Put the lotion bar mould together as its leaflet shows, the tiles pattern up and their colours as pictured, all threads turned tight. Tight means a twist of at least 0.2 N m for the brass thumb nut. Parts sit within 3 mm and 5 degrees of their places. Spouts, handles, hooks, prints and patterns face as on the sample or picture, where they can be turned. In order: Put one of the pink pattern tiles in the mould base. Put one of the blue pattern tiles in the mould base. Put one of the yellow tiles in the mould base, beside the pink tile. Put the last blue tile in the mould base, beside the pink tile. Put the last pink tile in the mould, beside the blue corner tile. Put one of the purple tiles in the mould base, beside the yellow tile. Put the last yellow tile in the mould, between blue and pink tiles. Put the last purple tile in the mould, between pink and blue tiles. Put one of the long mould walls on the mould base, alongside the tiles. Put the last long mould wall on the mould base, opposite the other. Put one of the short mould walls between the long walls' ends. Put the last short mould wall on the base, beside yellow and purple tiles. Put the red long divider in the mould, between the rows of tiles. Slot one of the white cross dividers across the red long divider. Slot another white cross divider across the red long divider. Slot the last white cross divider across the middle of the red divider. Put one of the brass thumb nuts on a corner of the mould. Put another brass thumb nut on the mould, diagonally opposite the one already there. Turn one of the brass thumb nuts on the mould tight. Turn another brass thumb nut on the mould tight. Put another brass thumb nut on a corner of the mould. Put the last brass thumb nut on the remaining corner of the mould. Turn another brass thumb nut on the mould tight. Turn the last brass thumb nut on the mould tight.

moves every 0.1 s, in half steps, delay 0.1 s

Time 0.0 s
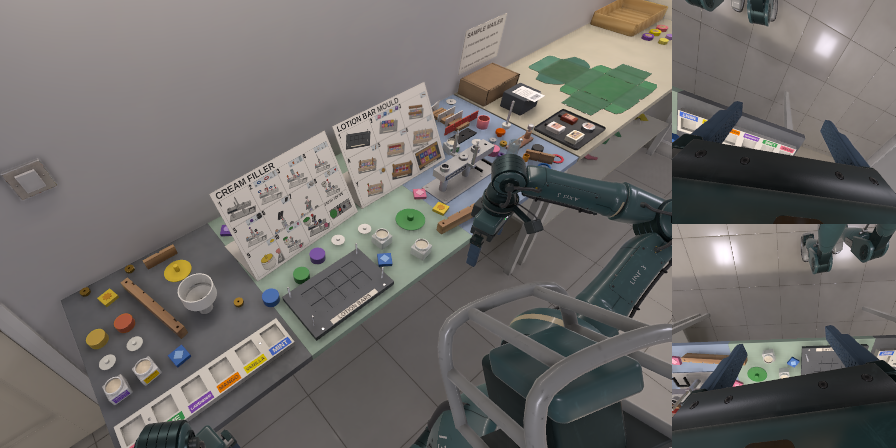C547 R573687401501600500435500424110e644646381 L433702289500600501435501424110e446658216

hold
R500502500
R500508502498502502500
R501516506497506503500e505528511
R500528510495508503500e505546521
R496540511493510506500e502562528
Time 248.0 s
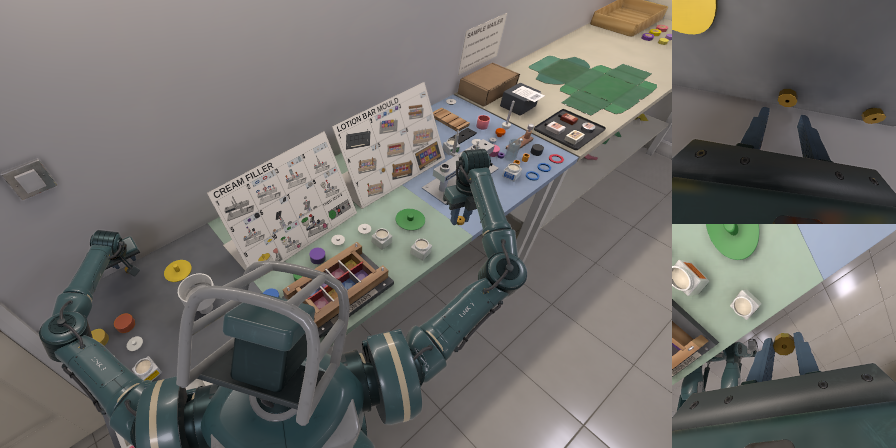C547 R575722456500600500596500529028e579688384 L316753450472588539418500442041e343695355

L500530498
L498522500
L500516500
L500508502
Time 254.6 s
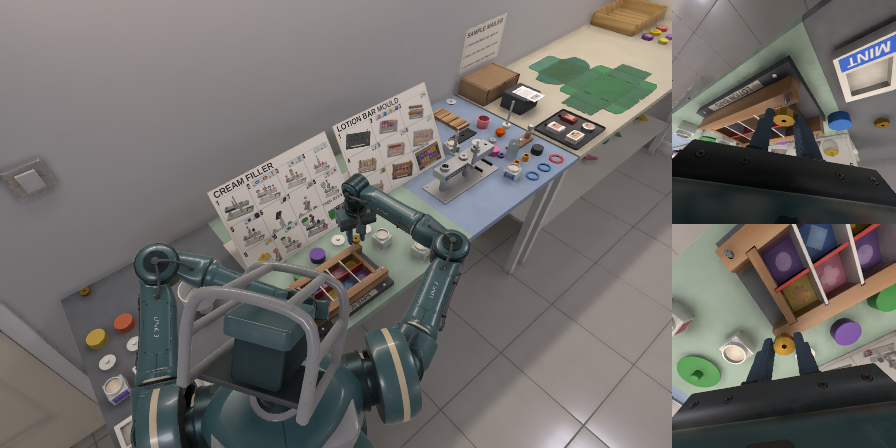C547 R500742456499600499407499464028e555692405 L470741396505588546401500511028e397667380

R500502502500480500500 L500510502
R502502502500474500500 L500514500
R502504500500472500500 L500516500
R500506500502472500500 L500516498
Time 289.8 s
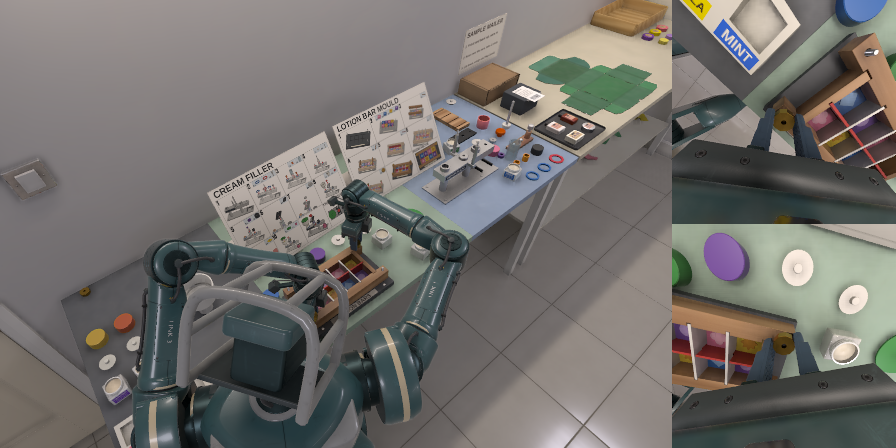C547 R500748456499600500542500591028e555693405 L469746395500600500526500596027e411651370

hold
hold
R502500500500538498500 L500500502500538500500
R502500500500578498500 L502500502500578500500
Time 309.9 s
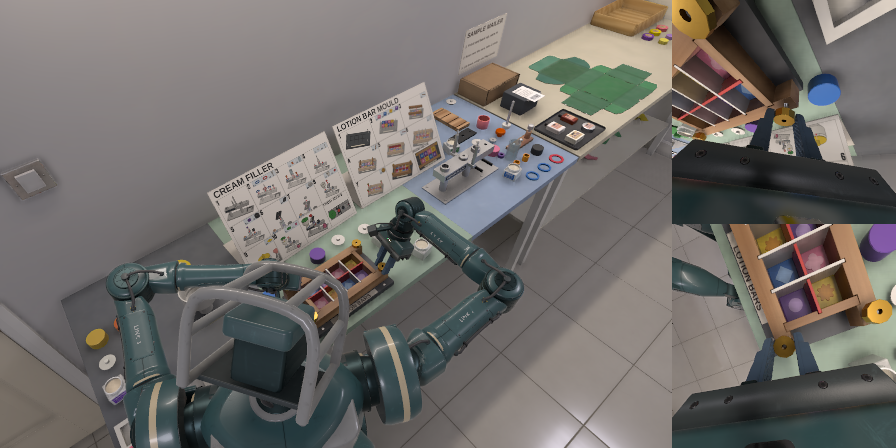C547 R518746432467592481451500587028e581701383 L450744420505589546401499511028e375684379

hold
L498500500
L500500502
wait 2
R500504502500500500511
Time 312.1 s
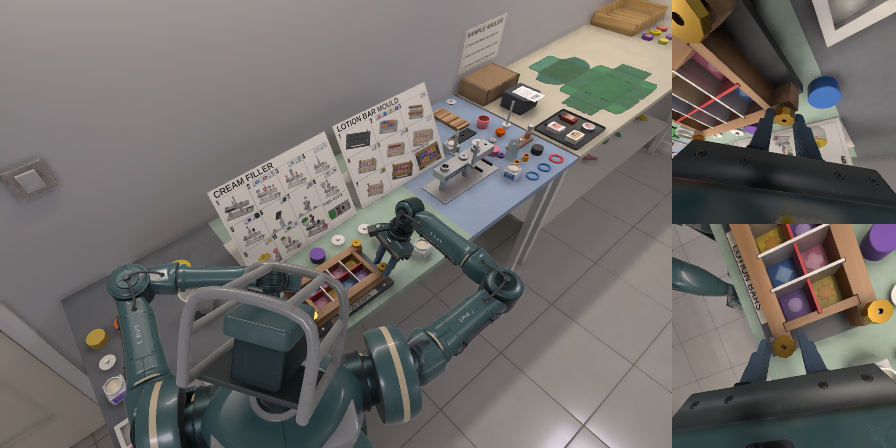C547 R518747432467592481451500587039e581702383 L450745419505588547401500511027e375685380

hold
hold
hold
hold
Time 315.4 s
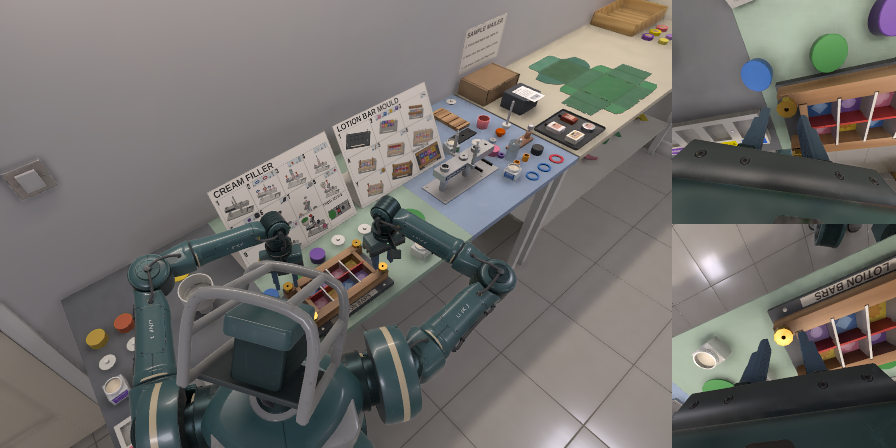C547 R519741433500600500412500452039e577699387 L451741417504599488593501537039e385679382

L501500504505418505500e498472490
L501500504506418507500
L498500502504420507500
L498500502502420508500
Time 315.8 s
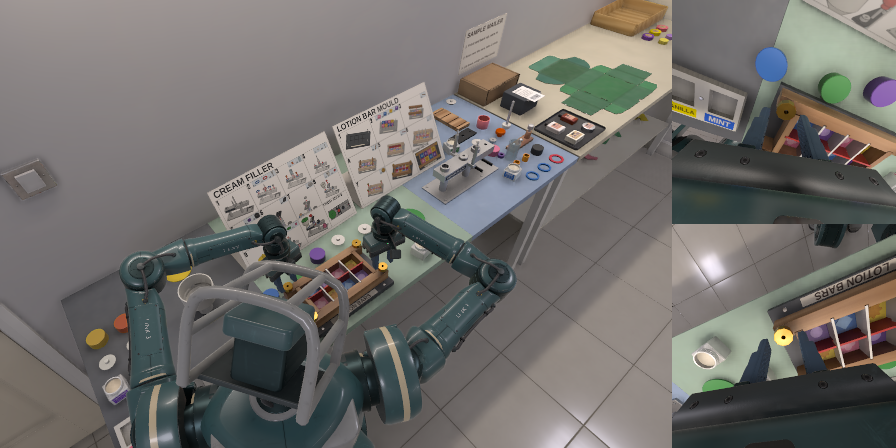C547 R519741433500600500412500452039e577699387 L451741418505600496553501585039e385673380

L498500502504428507500
L500500502504438507500
L500500500501454504500
L498500500500472502500
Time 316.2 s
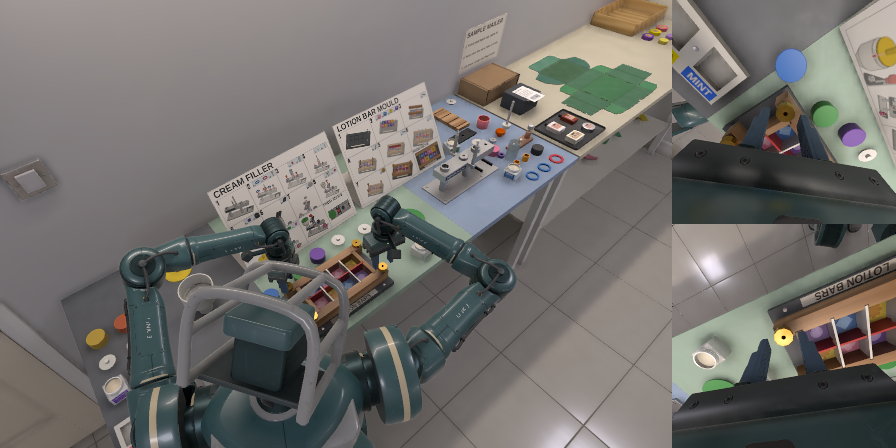C547 R519741432500600500412500452039e577699387 L451741418501600500504500600039e388669379

L498500500500486502500
hold
hold
hold
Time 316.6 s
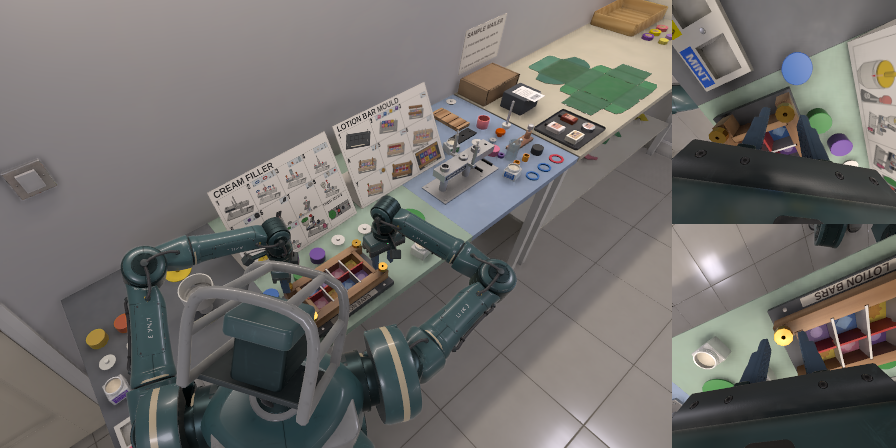C547 R519741433500600500412500452039e577699387 L450741418500600500495500600039e389669379

R500502500 L500502500
R500508500 L500506500
R500514500 L500514502
R500518500 L500518502
R502522500 L500518502
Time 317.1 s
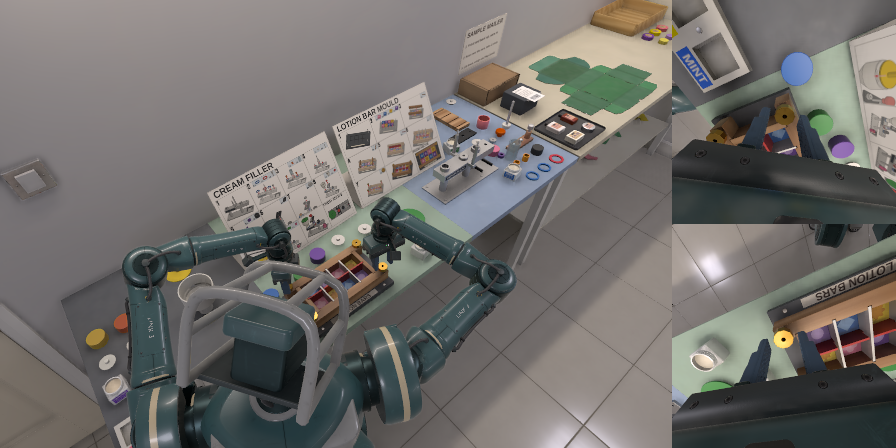C547 R519744433500600500412500452039e577700387 L450743419500600500495500600039e389670380

R502522500 L500518502
R500516500 L500514500
R500508500 L498508500
R500504500
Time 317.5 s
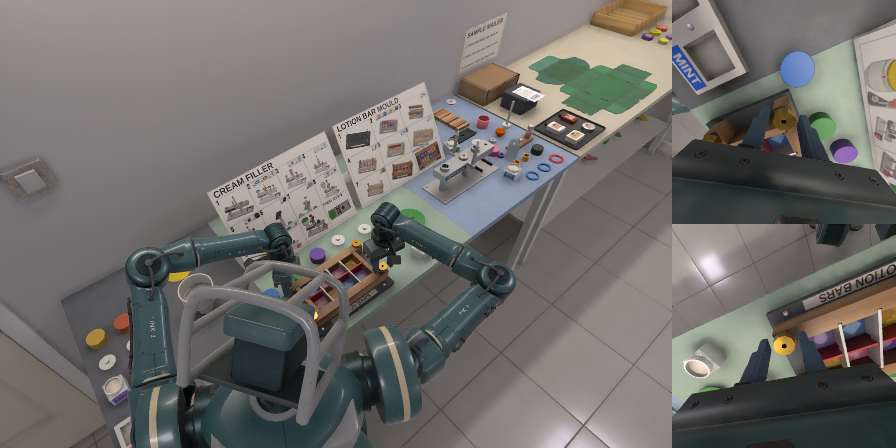C547 R519747432500600500412500452039e578701387 L450746419500600500495500600039e389671380

hold
hold
hold
R500500500500500500491 L500500500500500500491
hold
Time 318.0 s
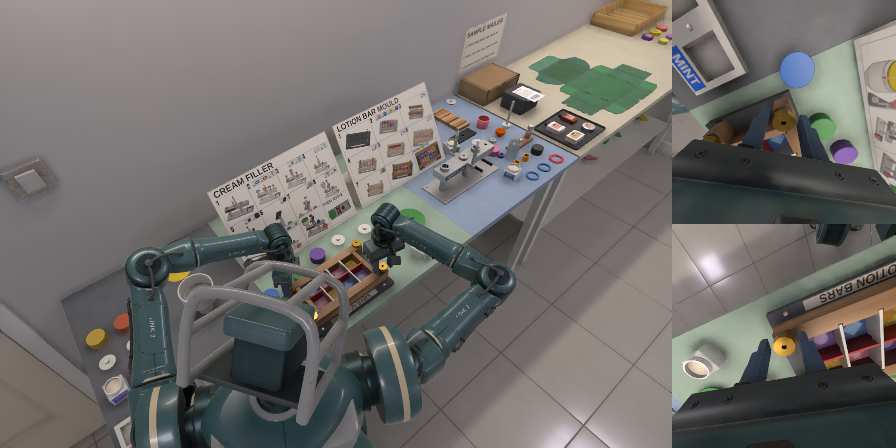C547 R519747433500600500412500452036e578701387 L450746419500600500495500600038e389671380

hold
R500500500500500500491 L500500500500500500491
hold
hold
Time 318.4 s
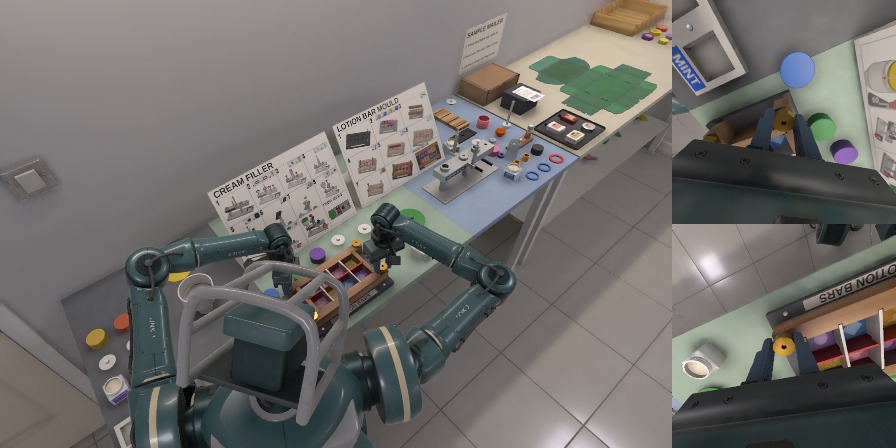C547 R519747433500600500412500452028e578701387 L450746419500600500495500600027e389671380

hold
R500500500500500500491 L500500500500500500491
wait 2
R500500500500544500500e500492500 L500500502500546500500e500502500
R500500500500590500500 L500500502500590500500
R500500500500604500500 L500500502500604498500
R500500500500604500500 L500500502500606498500
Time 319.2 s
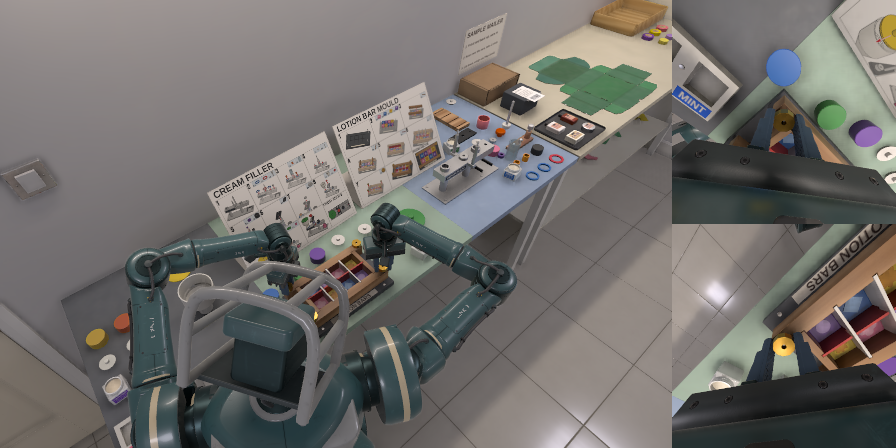C547 R519747432500600500400500503028e578700387 L450746419500600500547500588027e388674381

R500500500500606500500 L500500500500606498500
R500500500500608500500 L500500500500606498500
R500500500500606500500e500494500 L500500500500606500500e495514503
R500500500500606500500 L500500500500608498500
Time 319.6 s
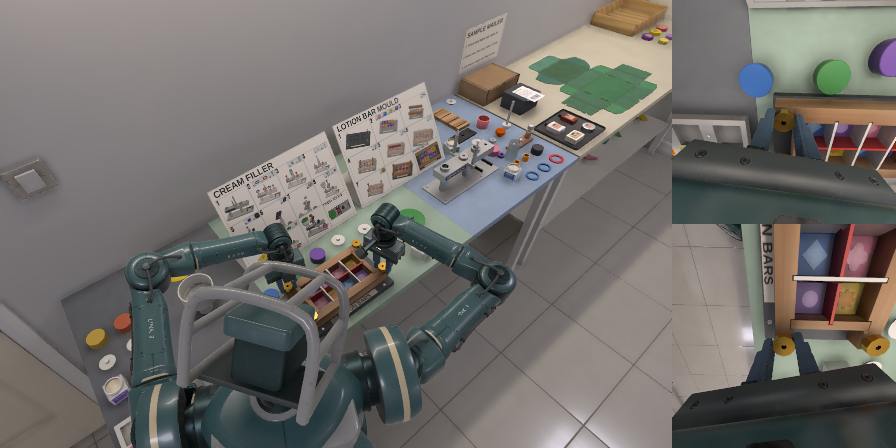C547 R519747432500600500434500575028e578700387 L450747419500600500596500526027e386678382

R500500500500606500500 L500500500500606498500
R500500500500606500500 L500500500500606500500
R500500500500604500500 L498500500500606498500
R500500500500606500500 L498500500500606498500
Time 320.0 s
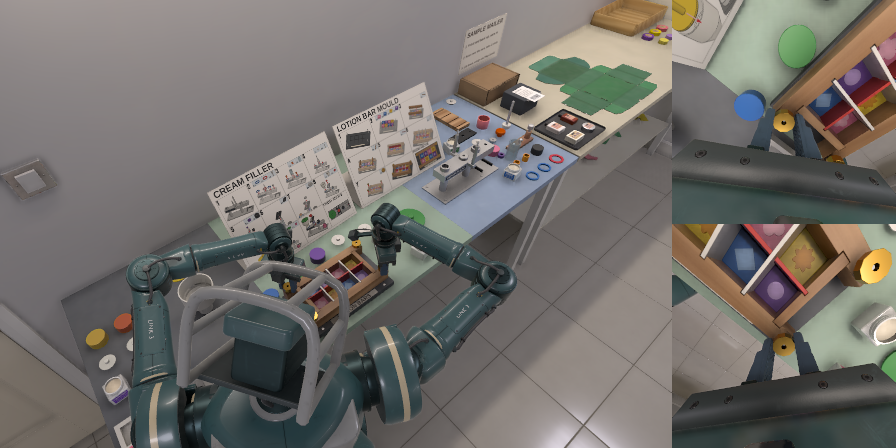C547 R519747432500600500508500600028e578700387 L450747419500600500585500448027e385682383

R500500500500608498500e500494500 L498500500500606498500e496508501
R500500500500606498500 L498500502500606498500
R500500500500606500500 L498500502500608498500
R500500500500606500500 L498498502500606498500
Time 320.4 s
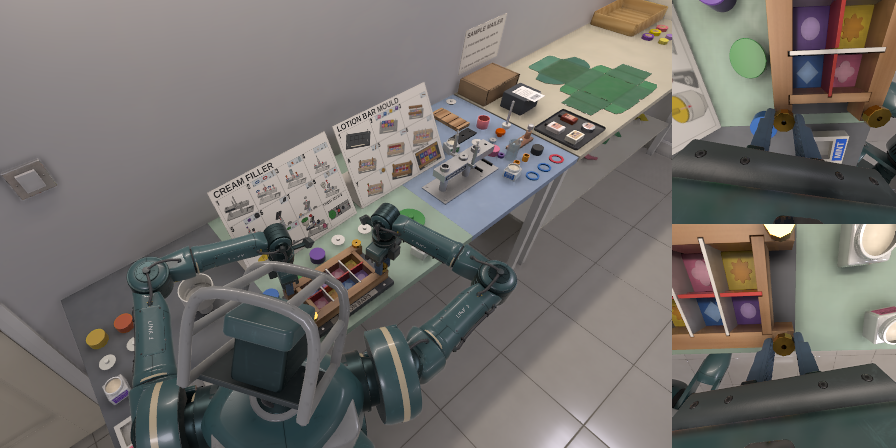C547 R519747432500600500578500563028e578700387 L450747419499600500520500402027e385684383

R500500500500606500500 L498498502500606498500
R500500500500604500500 L497498503500606498500
R500500500500606498500e500492498 L497498503500606498500
R500500500500608500500 L497498503500606500500
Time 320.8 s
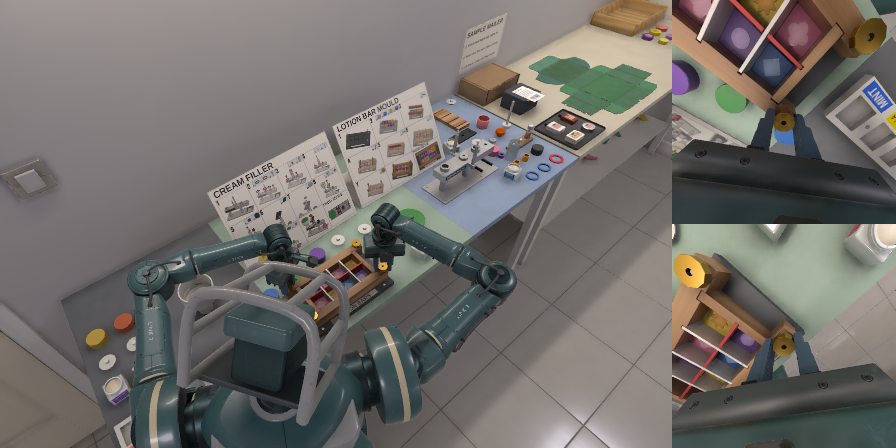C547 R519747432500600500599500486028e578699387 L450747418500600500443500418027e384688384

R500500500500606500500 L497498503500606500500
R500500500500604498500 L497498505500606500500
R500500500500608498500 L497498505500606500500
R500500500500606500500 L499498504500604500500
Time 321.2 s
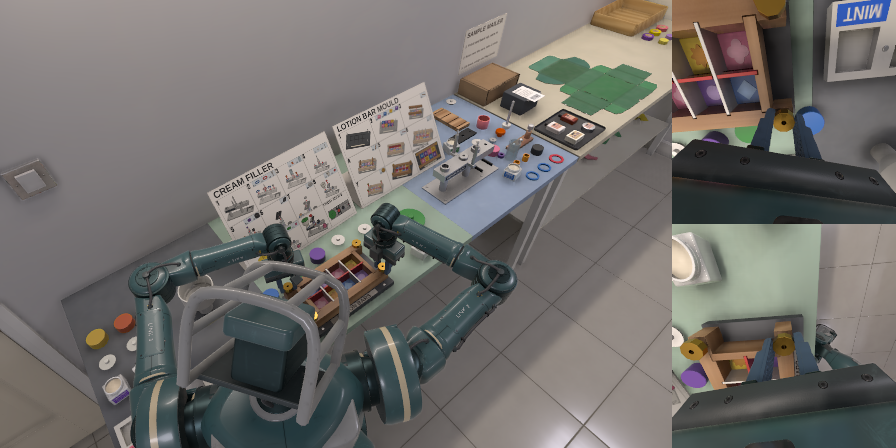C547 R519747432500600500558500418028e578700387 L450747418500600500401500486027e383690384

R500500500500604500500 L499498504500606500500
R500500500500606498500e498494500 L499498504502606500500
R500500500500608500500 L499498504502606500500
R500500500500598500500 L499498504500598500500
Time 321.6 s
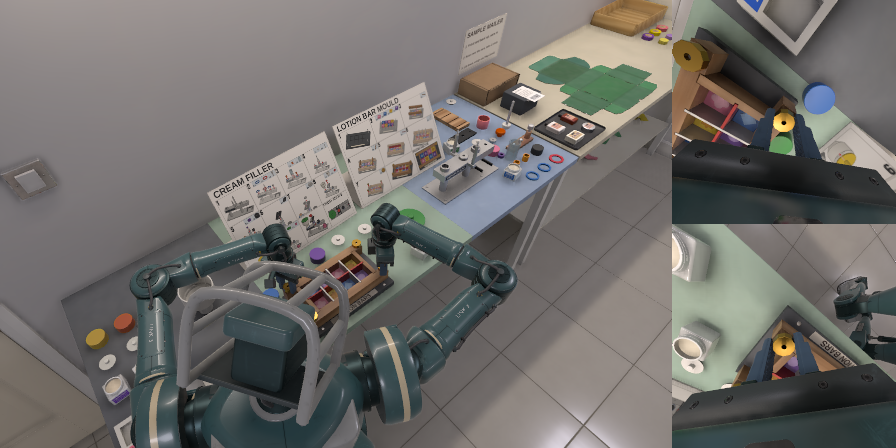C547 R519748432500600500480500402028e578699386 L450747418500600500422500562027e383692384

R500500500500560500500 L499498504502560500500
R500500500500522500500 L499498504502522500500
hold
hold
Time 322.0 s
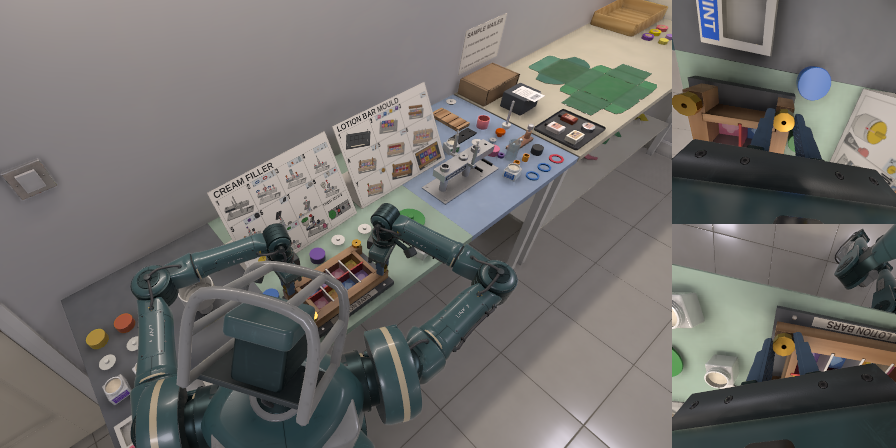C547 R519748432500600500455500411028e578699387 L450747418500600500442500581027e383693384

R500500500500500500510 L499498504500498500510
R500500500500500500508
hold
L502500500502500500500
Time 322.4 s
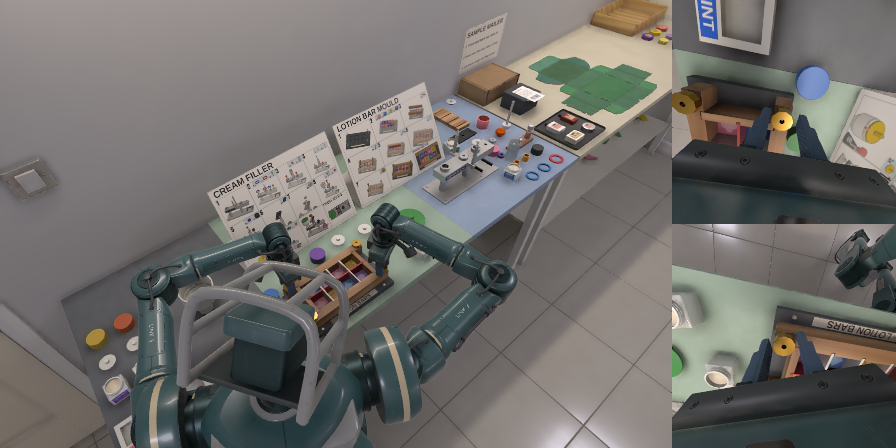C547 R519748432500600500455500411036e578699387 L450747419500600500441500581037e384693384

R500500500500492500500 L502502500502494500500
R500500500500456500500 L500502500500456500500
R500500500500418500500 L500500500500416500500e500486498
R500500500500400500500 L500498500500400500500
